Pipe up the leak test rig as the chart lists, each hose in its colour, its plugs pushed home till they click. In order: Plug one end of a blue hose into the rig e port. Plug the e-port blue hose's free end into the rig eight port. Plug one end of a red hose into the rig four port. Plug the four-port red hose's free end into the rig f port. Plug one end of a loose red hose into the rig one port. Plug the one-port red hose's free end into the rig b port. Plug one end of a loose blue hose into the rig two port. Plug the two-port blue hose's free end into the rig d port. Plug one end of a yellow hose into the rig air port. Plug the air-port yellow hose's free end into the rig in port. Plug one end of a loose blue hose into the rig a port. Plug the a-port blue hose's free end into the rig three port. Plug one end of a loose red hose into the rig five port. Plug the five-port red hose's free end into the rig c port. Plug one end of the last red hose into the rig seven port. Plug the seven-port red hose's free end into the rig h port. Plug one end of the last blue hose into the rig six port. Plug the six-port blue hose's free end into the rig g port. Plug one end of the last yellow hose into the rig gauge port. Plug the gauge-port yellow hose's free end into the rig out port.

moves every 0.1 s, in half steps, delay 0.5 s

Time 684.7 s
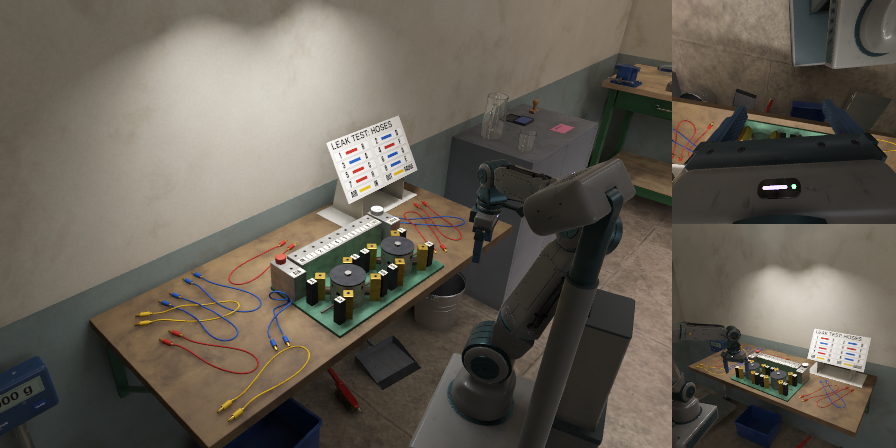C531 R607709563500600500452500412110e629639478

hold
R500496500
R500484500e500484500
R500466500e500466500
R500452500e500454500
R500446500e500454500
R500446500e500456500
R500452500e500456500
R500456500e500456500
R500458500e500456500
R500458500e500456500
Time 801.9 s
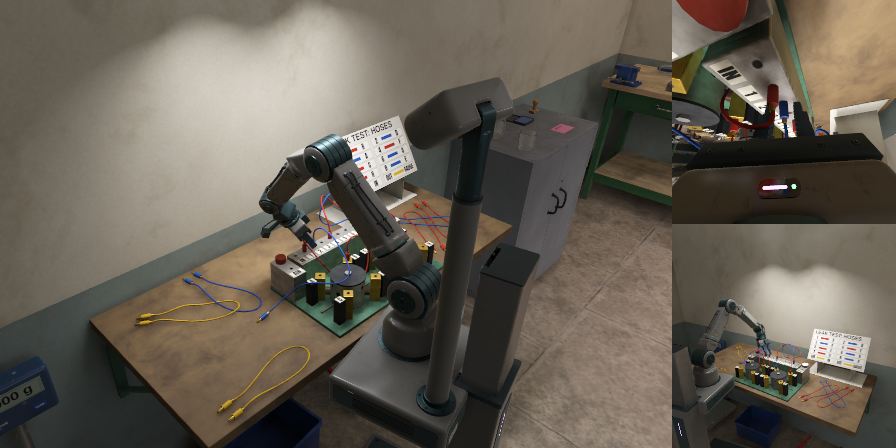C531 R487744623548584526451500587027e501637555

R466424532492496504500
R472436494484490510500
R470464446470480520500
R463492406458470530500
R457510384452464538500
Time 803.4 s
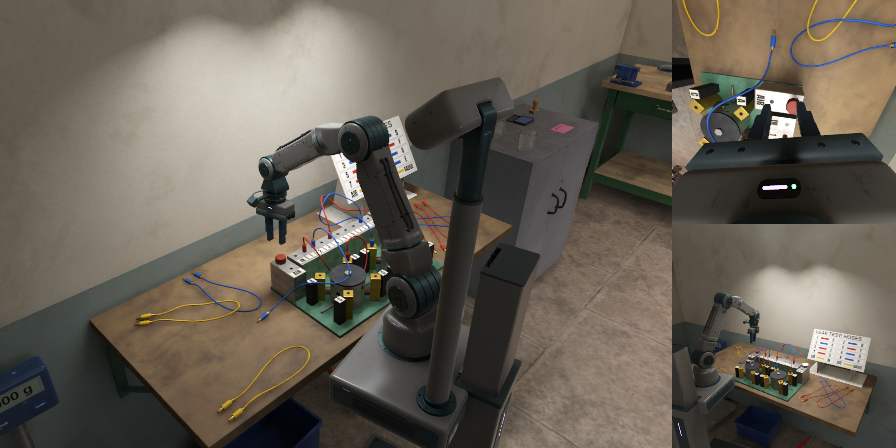C531 R461724591497599484416506554036e523623552

hold
hold
R500512492500504500500
R498528484500510500500
R496550466500518500500
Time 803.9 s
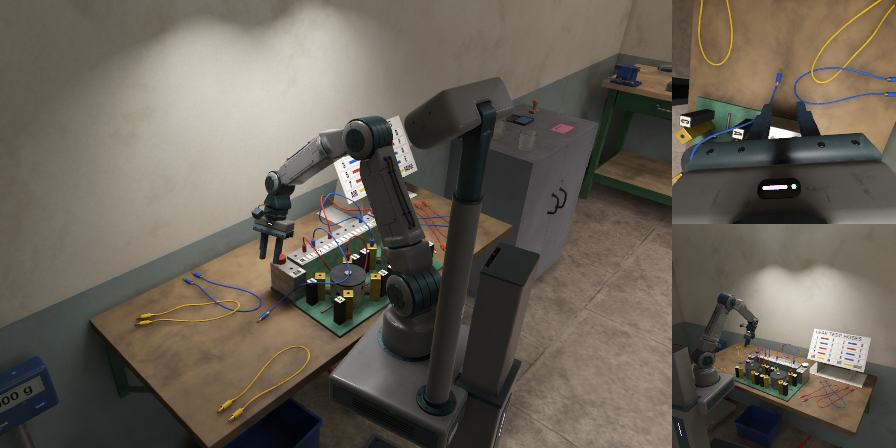C531 R457732580484594470412500547036e525624557

R494564454500526500500
R494574448498530502500
R494576454498530502500
R496578468498524502500
R496572482500518502500
R498554492500510502500
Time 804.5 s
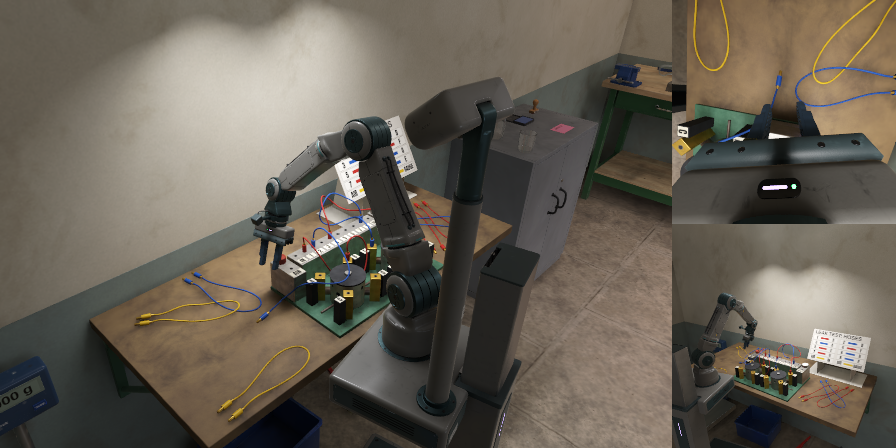C531 R457737577482594471415500553036e524625557

R500534498500504500500
hold
hold
R500500500
hold
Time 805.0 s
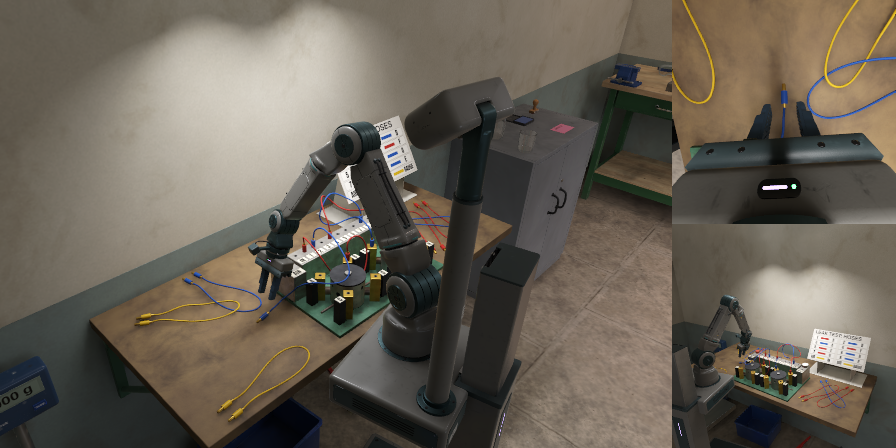C531 R455756567475593475429500570036e518630561

hold
R496512498500500500493
R494526494502500498500
R492538492
R492538492502502498500
R494534496502502500500
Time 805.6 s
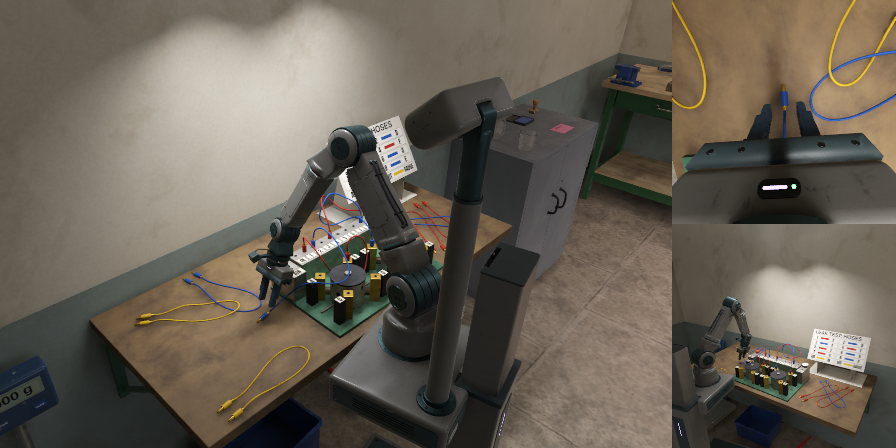C531 R455761567475593475430500572036e516632563

R496528498
R498520498
R500512500
hold
hold
